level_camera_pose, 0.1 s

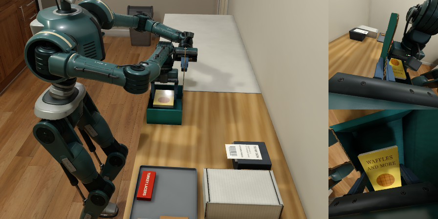R 3 737 1250, -1 99 -13, 100 0 -8, 85. L 90 643 1334, -8 26 -96, -100 -2 8, 3. Base. Camera 1673, 0 54 84, 100 0 0
R501684563499599487600500492085 L523661584492526404400498508003 B500500500

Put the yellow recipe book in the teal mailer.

R501692562499599487600500492082 L522661584492526404400498508006
